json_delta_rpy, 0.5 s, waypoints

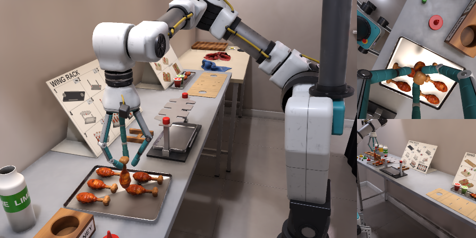R 445 199 999, 0 0 -100, 98 18 0, 25, tips 0 -18 198, 17 8 199, -17 9 199. Base. Camera 70 685 1399, 39 -82 -43, -90 -43 0

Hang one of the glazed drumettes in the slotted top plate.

{"arm": {"position": {"x": 54.4, "y": -125.4, "z": 3.9}, "rotation": {"roll": -0.3, "pitch": 0.0, "yaw": -4.8}, "grip": 0.05, "thumb": {"thumb_x": 0.0, "thumb_y": 2.2, "thumb_z": -0.5}, "index": {"index_x": -4.9, "index_y": -1.8, "index_z": -0.9}, "middle": {"middle_x": 4.7, "middle_y": -1.8, "middle_z": -0.9}}, "base": {"forward": 0.0, "left": 0.3, "turn_left": 0.0}}
